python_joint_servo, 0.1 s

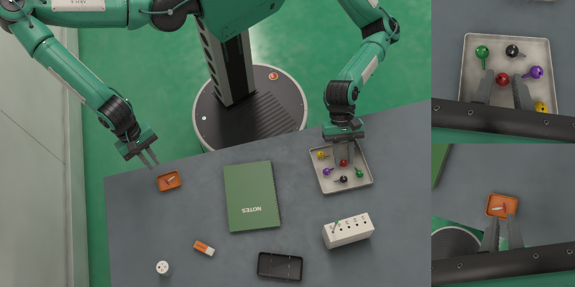R joints 41 121 -62 134 -91 38 16, 363 -513 111, 42 6 -91, 10 -99 -1, 13. L joints 46 17 -57 102 -154 77 35, 647 -26 29, 59 -31 -74, -47 -88 0, 29. Torso joints 611. Camera 977 -469 1216, -45 12 -89, 51 85 -15
right.servo_j([0.718, 2.105, -1.088, 2.333, -1.589, 0.667, 0.285])
right.gripper.move(0.013)
left.servo_j([0.811, 0.295, -0.988, 1.781, -2.689, 1.339, 0.608])
left.gripper.move(0.029)
torso.move(0.611)

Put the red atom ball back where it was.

left.servo_j([0.829, 0.315, -0.968, 1.862, -2.661, 1.414, 0.626])
